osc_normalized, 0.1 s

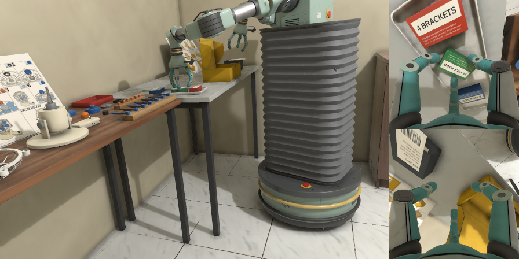R 517 -114 926, 34 -1 -94, -45 88 -17, 75, tips 0 -46 147, 39 23 147, -39 23 146. L 432 497 795, 0 0 -100, -56 83 0, 62, tips 0 38 147, 34 -19 147, -34 -19 147. Base. Camera -658 1530 1029, 67 -68 -30, -73 -68 -10

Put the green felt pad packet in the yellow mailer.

[0.000, 0.000, 0.000, 0.000, 0.000, 0.000, -0.06, 0.000, 0.000, 0.000, 0.000, 0.000, 0.000, 0.000, 0.000, 0.000, 0.000, 0.000, 0.000, 0.000, 0.000, 0.000, 0.24, 0.000, 0.039, 0.005, 0.025, -0.017, 0.004, -0.025, -0.017, 0.004, 0.000, 0.000, 0.000]
